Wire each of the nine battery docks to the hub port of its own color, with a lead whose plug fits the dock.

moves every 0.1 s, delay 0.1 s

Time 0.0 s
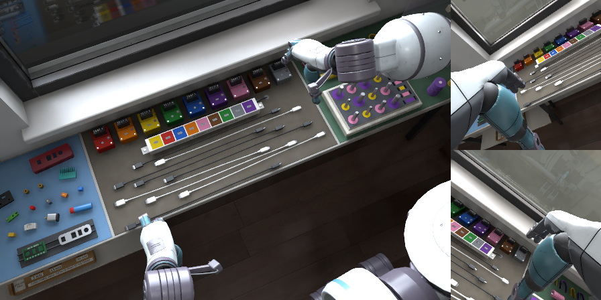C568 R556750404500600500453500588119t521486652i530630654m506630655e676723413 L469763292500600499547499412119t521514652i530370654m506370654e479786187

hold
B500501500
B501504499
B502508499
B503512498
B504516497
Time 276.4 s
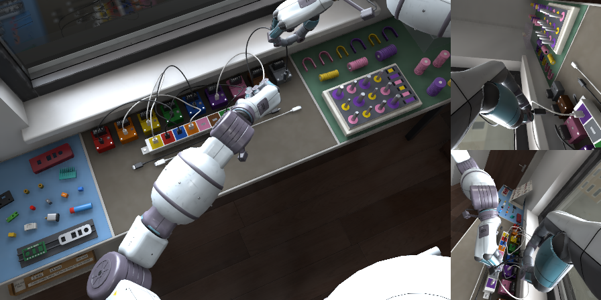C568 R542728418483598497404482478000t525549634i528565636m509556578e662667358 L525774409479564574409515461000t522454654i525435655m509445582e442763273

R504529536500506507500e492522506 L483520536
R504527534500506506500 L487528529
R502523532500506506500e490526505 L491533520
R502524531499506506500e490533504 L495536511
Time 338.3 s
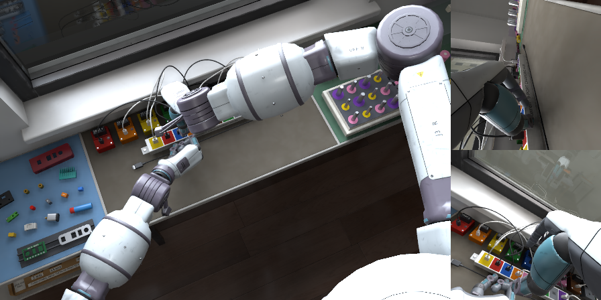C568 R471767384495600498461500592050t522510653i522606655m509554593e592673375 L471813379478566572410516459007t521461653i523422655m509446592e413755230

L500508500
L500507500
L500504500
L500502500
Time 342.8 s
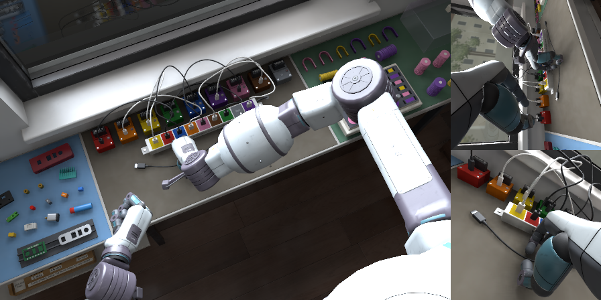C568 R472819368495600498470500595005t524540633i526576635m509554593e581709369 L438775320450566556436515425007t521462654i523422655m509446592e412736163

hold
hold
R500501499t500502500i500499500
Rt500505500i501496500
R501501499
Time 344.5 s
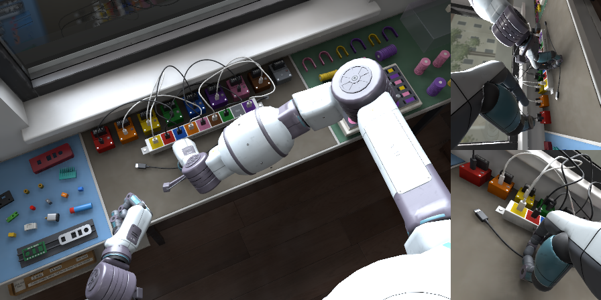C568 R472819367495600498470500595000t524550634i528567636m509554593e581709369 L438776320450566556436515425012t521465654i523419655m509446592e412736163

R520472507500492500500t501511493i502488493m500500496e525472509
R529470511501486499500m500500496e539467510
R533470514500483500500t502512493m500500496e547465509
R535470516500482500500m500500496e549463507 L502500501
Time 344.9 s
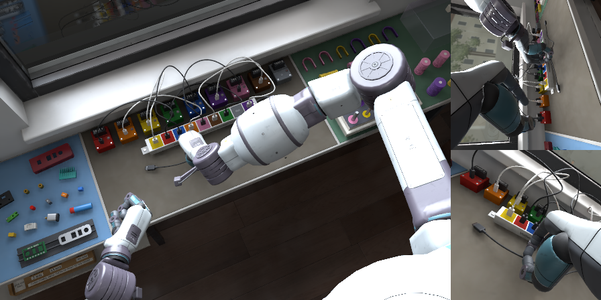C568 R480808369495600499460499592000t524550634i528565636m509554588e591698373 L438775320450566556436516425013t521466654i523418655m509446592e412736163

R535469516500481500500m500500496e550462504 L509501506500502501500
R535469515500481500500m500500496e549461500 L519501512500505501500
R534468516500481500500m500500496e546459496 L530501520500507500500
R535469517500481499500e548466493 L538501525500509500500
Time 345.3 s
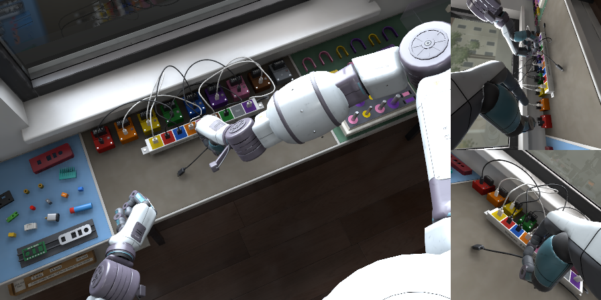C568 R495795375496600499437498577000t524550634i528565636m509554583e612682375 L442776322451566558433515427013t521466654i523418655m509446592e412738166

R535469516499481499500m500501498e550474490 L542502527500510500500
R535470516499482500500m500502498e551480488 L543502528500510499500
R534468517500482500500e548482485 L542500527500510499500
R534471515500482500500e542482485 L541501526500510500500
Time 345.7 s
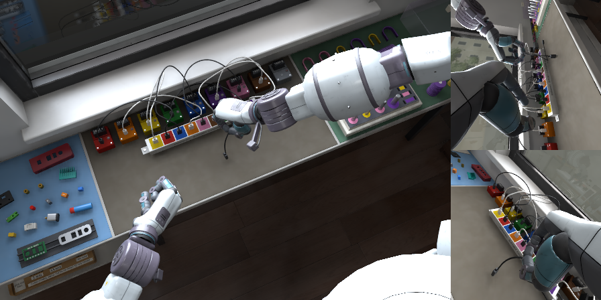C568 R509782382497600498418499557000t524550634i528565636m509555580e633671371 L459776334460565564424515437013t521466654i523418655m509446592e412748181

R530472514500483500500e530473486 L537501524500510500500
R527477512500485500500e518465488 L533503521499509499500
R524475513500486500500e515466488 L530500521500508499500
R524478513500487499500e520489489 L529502519500507499500
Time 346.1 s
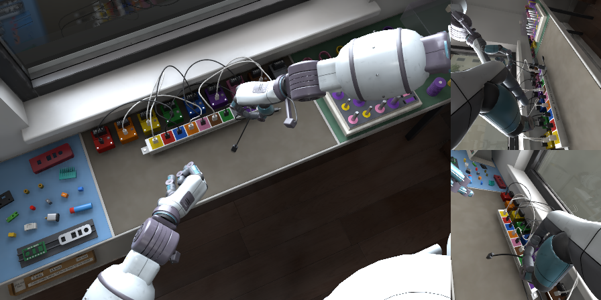C568 R523770388498600499406498535000t524550634i528565636m509556579e647660365 L476777344469565569416515447013t521466654i523418655m509446592e414756198

R523480512500488499500e530513488 L529502518500507500500
R525478512500487500500e534525487 L531500520500508500500
R530474514500485500500 L536500524500509500500
R534472515500482499500 L541503526499510500500
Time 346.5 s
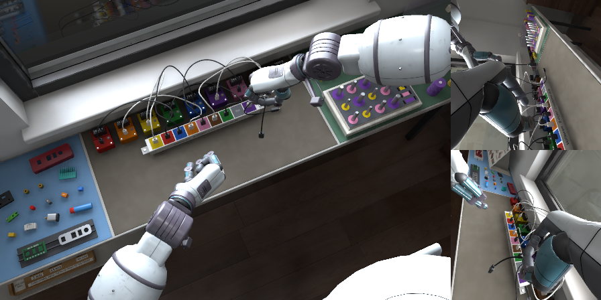C568 R533760392499600499401499517000t524550634i528565636m509556579e659662359 L489777353476565572411515457013t521466654i523418655m509446592e417761211

R534468516500481499500 L542501528500510500500
R532467515500482499500 L542501528500510499500
R529464514499483499500e510498493 L542501528500509499500e517507544
R525459512500484499500e505492495 L542499528500508500500e520507544
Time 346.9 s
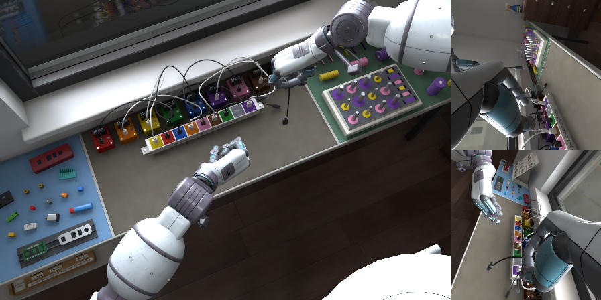C568 R547747398499600500401499490000t524550634i528565636m509556579e670667353 L507778365487566574406515470013t521466654i523418655m509446592e422764230

R518456509500486499500e501489498 L543499528500508500500e522506544
R512455506499489499500e498488500 L543499528500507499500
R506454504499491499500e496488501 L543499528500505499500
R502458502500493499500e494486502 L542497527500504500500
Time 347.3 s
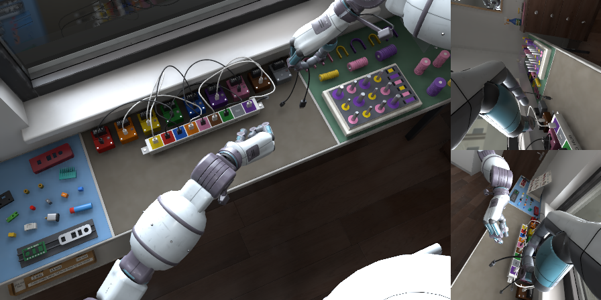C568 R555729402499600500405499470000t524550634i528565636m509556579e672663351 L526778377495565575403515481013t521466654i523418655m509446592e432767249

R500465501500495499500 L541496526
R500477500500496499500 L538497524
R499488500 L530497519500501500500
L520497514
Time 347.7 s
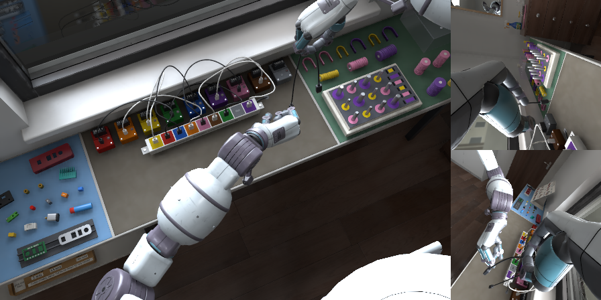C568 R556714402500600500408500461000t524550634i528565636m509556579e670659352 L544777388498566575402515484013t521466654i523418655m509446592e445770265

L510499506
hold
hold
hold
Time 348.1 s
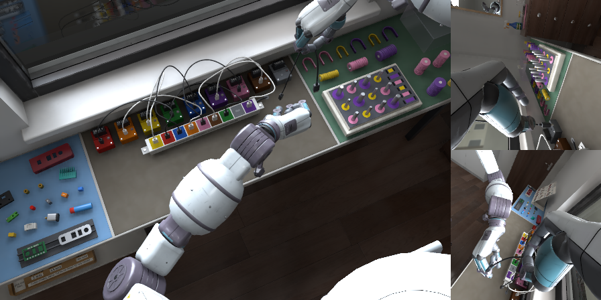C568 R556713402500600500408500461000t524550634i528565636m509556579e669659352 L550776392498566575402515485013t521466654i523418655m509446592e450770270

hold
hold
R501500501
hold
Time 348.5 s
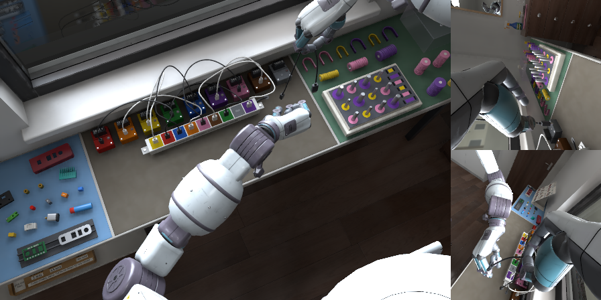C568 R556713402500600500408500461000t524550634i528565636m509556579e669659352 L549776392499566576402515485013t521466654i523418655m509446592e449770270

hold
hold
hold
hold
